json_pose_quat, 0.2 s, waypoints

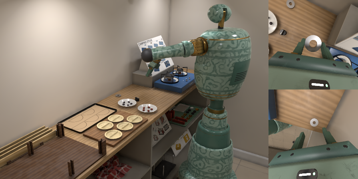R 495 -422 992, 0 1 -100, 78 -63 -1, 61. L 434 307 1021, 37 21 -90, 49 -87 0, 53. Base. Camera -1162 1623 1706, 75 -55 -37, -59 -81 0
{"right": {"position": [0.495, -0.422, 0.992], "rotation": [0.006, -0.902, -0.431, -0.002], "gripper": 0.061}, "left": {"position": [0.434, 0.307, 1.021], "rotation": [0.056, -0.944, -0.248, -0.212], "gripper": 0.053}, "base": [0.000, 0.000, 0.000]}

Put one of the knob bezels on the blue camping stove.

{"right": {"position": [0.496, -0.426, 0.952], "rotation": [-0.001, -0.904, -0.428, -0.003]}, "left": {"position": [0.435, 0.238, 1.021], "rotation": [0.046, -0.952, -0.216, -0.210], "gripper": 0.043}}
